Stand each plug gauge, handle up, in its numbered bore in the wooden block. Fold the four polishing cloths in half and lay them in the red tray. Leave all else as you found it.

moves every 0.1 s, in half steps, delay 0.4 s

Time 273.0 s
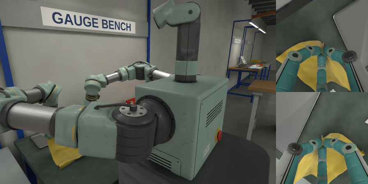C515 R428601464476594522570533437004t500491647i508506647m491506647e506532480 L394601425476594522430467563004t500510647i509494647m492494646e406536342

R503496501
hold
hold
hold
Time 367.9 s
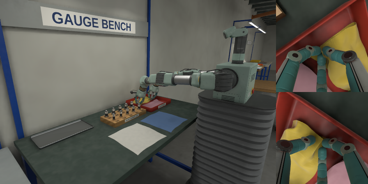C515 R533624642475594523570534438014t500477646i507505647m488508645e610557594 L499624601472593526431462562004t500509647i509494647m492494647e543552522

hold
R508498495503500505500
R507498496503500505500
R507498496503500505500
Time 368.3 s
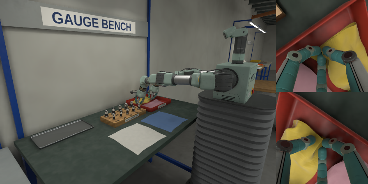C515 R533624642474593524570536438014t500477646i507505647m488508645e613557598 L499624601472593526431462562004t500509647i509494647m492494647e543552522

R507498496503500505500
hold
Ri504500500m506495500
R505498497501500502500i506500500m505495500
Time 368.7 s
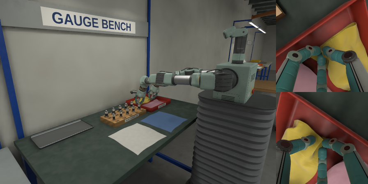C515 R533624642472592526569538438014t500477646i506505647m488508645e616556602 L499624601472593526431462562004t500509647i509494647m492494647e543552522

Ri507500500m505494500
Ri506501500m504497500
Ri504502501m500500501
Ri500503502m499502501
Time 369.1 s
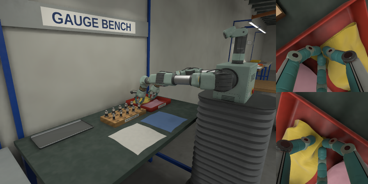C515 R534624642470591527568540439013t500477646i507505646m490506646e618556605 L499624601472593526431462562004t500509647i509494647m492494647e543552522

Ri493502501
Ri490502500
R508496495i490503500m499501500
Ri492502499
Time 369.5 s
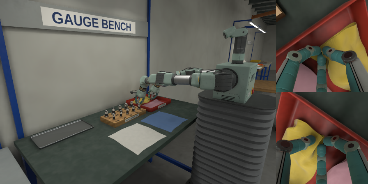C515 R533624642470591527568541439013t500477646i513504646m493502646e618556605 L499624601472593526431462562004t500509647i509494647m492494647e543552522

Ri497501500
Ri502500499
Ri504499499
Ri504499500
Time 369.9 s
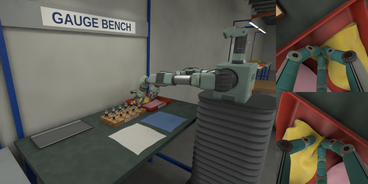C515 R534624642470591527568541439011t500477646i504506647m491504647e618556605 L499624601472593526431462562004t500509647i509494647m492494647e543552522

Ri503499500
hold
Rt500506500
Rt500508502
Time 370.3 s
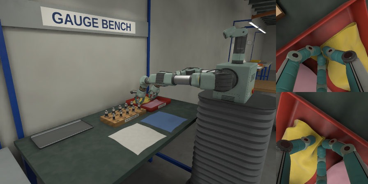C515 R534624642470591527568541439011t500477646i506505646m491504647e619555606 L499624601472593526431462562004t500509647i509494647m492494647e543552522

Rt500509501
Rt500511499
Rt500510498
hold
Rt500503499
